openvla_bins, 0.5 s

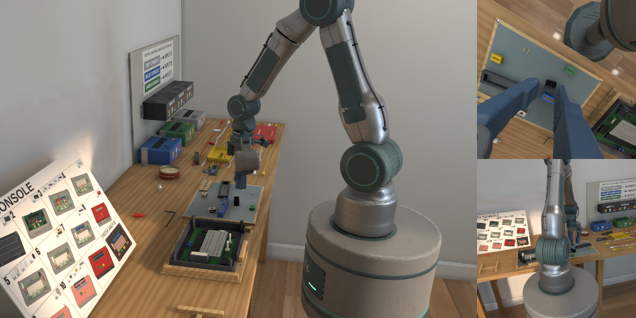R 7 78 1468, -4 94 35, 7 35 -93, 31. Base. Camera 660, 4 -94 -35

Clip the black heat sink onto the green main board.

126 146 133 128 130 128 87 128 128 128
